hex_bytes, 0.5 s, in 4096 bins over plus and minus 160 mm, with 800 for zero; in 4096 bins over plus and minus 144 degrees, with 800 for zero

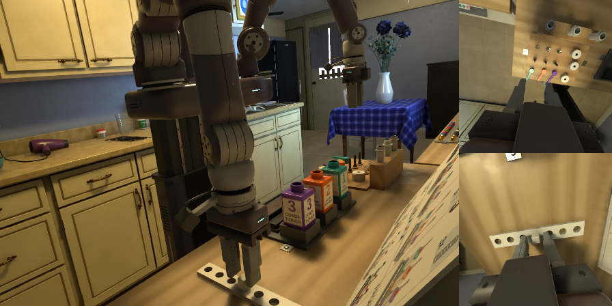R -12 310 439, 0 100 1, 74 1 -67, 32. L 421 119 1031, 0 100 -1, -67 0 -74, 40. Base. Camera 347, -3 23 97, 99 11 0

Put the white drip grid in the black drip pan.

7FF803875800800800A8A800800800800800800930800800800
